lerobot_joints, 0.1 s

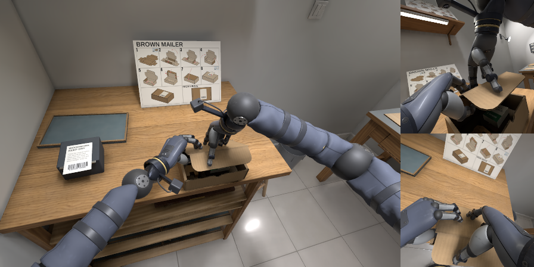R joints 77 11 -67 83 54 -98 83, 587 23 971, -22 24 -95, 92 -29 -28, 96, tips 15 -9 124, 24 102 125, 6 103 125, -10 40 66, -21 39 60. L joints 52 46 -65 96 120 -9 -30, 611 57 950, 25 -74 -63, -68 33 -65, 20, tips 14 -26 125, 25 -61 126, 6 -60 126, -10 -40 64, -22 -39 59. Torso joints 657. Base. Camera 229 212 1437, 66 -28 -70, -29 -95 11
{"right_j1.pos": 76.9, "right_j2.pos": 11.1, "right_j3.pos": -66.6, "right_j4.pos": 82.5, "right_j5.pos": 53.7, "right_j6.pos": -97.5, "right_j7.pos": 83.3, "right_grip.pos": 100, "right_thumb_x.pos": 14.8, "right_thumb_y.pos": -8.7, "right_thumb_z.pos": 124.1, "right_index_x.pos": 23.9, "right_index_y.pos": 102.2, "right_index_z.pos": 125.5, "right_middle_x.pos": 5.9, "right_middle_y.pos": 102.6, "right_middle_z.pos": 125.2, "right_ring_x.pos": -10.1, "right_ring_y.pos": 40.3, "right_ring_z.pos": 66.0, "right_little_x.pos": -21.2, "right_little_y.pos": 39.0, "right_little_z.pos": 59.8, "left_j1.pos": 52.4, "left_j2.pos": 45.5, "left_j3.pos": -65.2, "left_j4.pos": 95.6, "left_j5.pos": 119.5, "left_j6.pos": -9.1, "left_j7.pos": -30.5, "left_grip.pos": 21, "left_thumb_x.pos": 14.4, "left_thumb_y.pos": -25.6, "left_thumb_z.pos": 124.7, "left_index_x.pos": 24.5, "left_index_y.pos": -61.3, "left_index_z.pos": 125.9, "left_middle_x.pos": 6.2, "left_middle_y.pos": -60.1, "left_middle_z.pos": 125.8, "left_ring_x.pos": -9.9, "left_ring_y.pos": -40.5, "left_ring_z.pos": 64.3, "left_little_x.pos": -21.7, "left_little_y.pos": -39.3, "left_little_z.pos": 58.6, "t1.pos": 656.7, "forward.pos": 0.0, "left.pos": 0.0, "turn_left.pos": 0.0}

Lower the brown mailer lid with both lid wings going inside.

{"right_j1.pos": 76.9, "right_j2.pos": 11.1, "right_j3.pos": -66.6, "right_j4.pos": 82.4, "right_j5.pos": 53.8, "right_j6.pos": -97.4, "right_j7.pos": 83.2, "right_grip.pos": 100, "right_thumb_x.pos": 14.6, "right_thumb_y.pos": -8.6, "right_thumb_z.pos": 124.1, "right_index_x.pos": 23.8, "right_index_y.pos": 102.2, "right_index_z.pos": 125.5, "right_middle_x.pos": 5.9, "right_middle_y.pos": 102.8, "right_middle_z.pos": 125.2, "right_ring_x.pos": -10.1, "right_ring_y.pos": 40.4, "right_ring_z.pos": 66.1, "right_little_x.pos": -20.9, "right_little_y.pos": 39.0, "right_little_z.pos": 59.6, "left_j1.pos": 57.2, "left_j2.pos": 46.3, "left_j3.pos": -71.2, "left_j4.pos": 94.7, "left_j5.pos": 120.8, "left_j6.pos": -7.5, "left_j7.pos": -22.9, "left_grip.pos": 26, "left_thumb_x.pos": 14.4, "left_thumb_y.pos": -22.6, "left_thumb_z.pos": 124.7, "left_index_x.pos": 24.6, "left_index_y.pos": -64.9, "left_index_z.pos": 125.9, "left_middle_x.pos": 6.2, "left_middle_y.pos": -63.7, "left_middle_z.pos": 125.8, "left_ring_x.pos": -9.9, "left_ring_y.pos": -40.5, "left_ring_z.pos": 64.3, "left_little_x.pos": -21.5, "left_little_y.pos": -39.4, "left_little_z.pos": 58.7, "t1.pos": 656.7, "forward.pos": 0.2, "left.pos": 0.0, "turn_left.pos": 0.0}
